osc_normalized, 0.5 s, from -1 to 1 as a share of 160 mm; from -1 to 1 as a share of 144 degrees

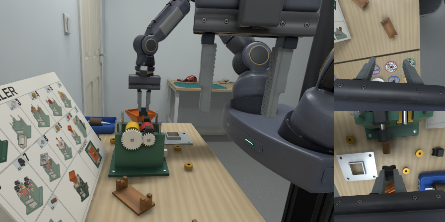R 447 -222 136, 0 0 -100, 100 -1 0, 17. L 373 330 293, 0 0 -100, -96 27 0, 60. Base. Camera 490 552 345, -16 -95 -27, -99 15 6

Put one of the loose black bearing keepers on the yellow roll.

[0.174, 0.490, 0.338, 0.000, 0.000, 0.000, 1.00, 0.000, 0.000, 0.000, 0.000, 0.000, 0.000, -0.08, 0.000, 0.000, 0.000]
